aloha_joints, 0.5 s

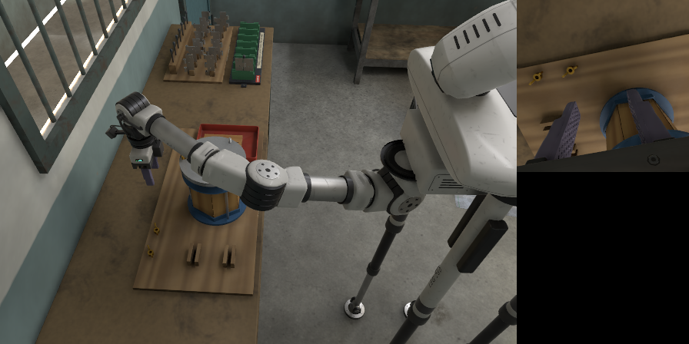R joints -19 106 91 54 76 99 -35, 884 -98 1016, -1 0 -100, -1 -100 0, 53. Torso joints 599. Camera 585 653 1829, 0 -68 -73, -100 -2 1
[-0.335, 1.845, 1.581, 0.942, 1.334, 1.733, -0.618, 0.49, 0.599]

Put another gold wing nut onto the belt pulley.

[-0.484, 1.717, 1.663, 1.066, 1.396, 1.566, -0.910, 0.49, 0.599]
